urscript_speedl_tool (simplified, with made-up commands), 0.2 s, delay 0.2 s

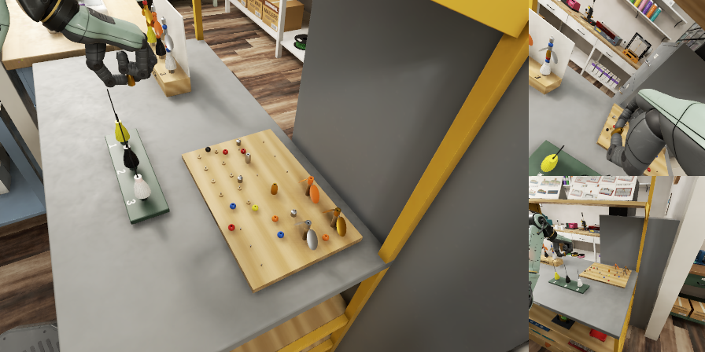R -244 362 597, 6 100 3, 89 -7 46, 1, tips 23 41 128, 24 68 131, 8 54 76, -13 51 68. Base. Camera 570, 4 72 70, 100 -6 0

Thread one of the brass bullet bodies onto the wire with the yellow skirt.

speedl(in_tool([0.113, -0.062, 0.062, -0.02, 0.02, -0.32]), a=5)
rq_move(255)
set_thumb([0.000, 0.000, 0.000])
set_index([0.000, 0.000, 0.000])
set_middle([0.000, 0.000, 0.000])
set_ring([0.000, 0.000, 0.000])
set_base([0.000, 0.000, 0.00])
